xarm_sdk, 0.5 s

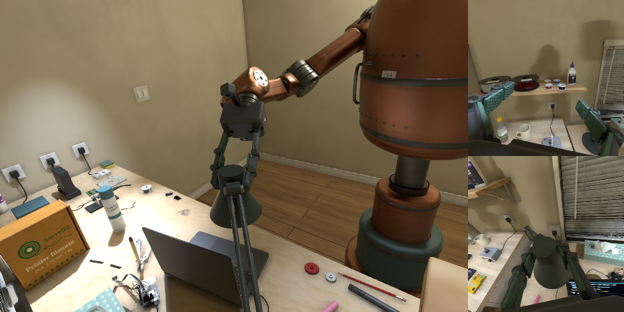R 678 324 1191, 32 80 -51, 93 -37 0, 50. L 151 632 1444, 75 66 -7, 61 -73 -29, 138. Camera 689 743 1430, -5 -91 -42, -99 10 -11
right.set_servo_cartesian([677.6, 323.7, 1191.2, 180.0, -59.1, 68.4])
right.set_gripper_position(305)
left.set_servo_cartesian([150.6, 632.0, 1444.2, -103.4, -72.4, -36.0])
left.set_gripper_position(850)

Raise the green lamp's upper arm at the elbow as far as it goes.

right.set_servo_cartesian([677.5, 290.9, 1170.4, 179.3, -58.1, 68.9])
right.set_gripper_position(249)
left.set_servo_cartesian([150.5, 632.6, 1444.0, -103.4, -72.4, -36.0])
